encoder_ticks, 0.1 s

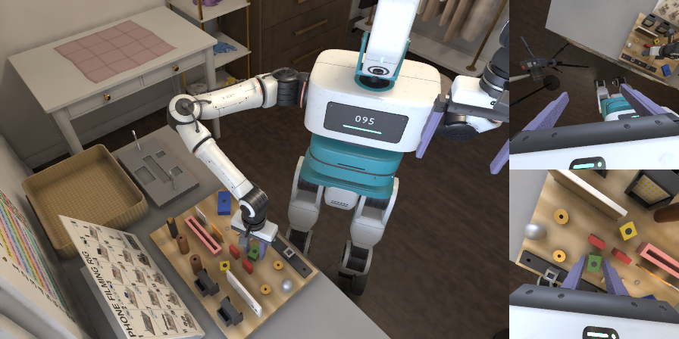R joints 97 48 -124 114 -98 62 -104, 391 -225 43, 0 0 -100, -15 -99 0, 43. L joints 162 33 -117 90 147 -109 52, 325 183 536, 0 0 -100, 0 -100 0, 128. Torso joints 384. Base. Camera 915 -40 1052, -63 -22 -75, -32 95 -1
3151,2593,642,3350,933,2757,860,43,3886,2424,717,3067,3720,810,2638,128,384,0,0,2048

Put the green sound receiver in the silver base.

3151,2593,642,3350,933,2757,860,26,3886,2424,717,3067,3721,810,2638,128,384,0,0,2048
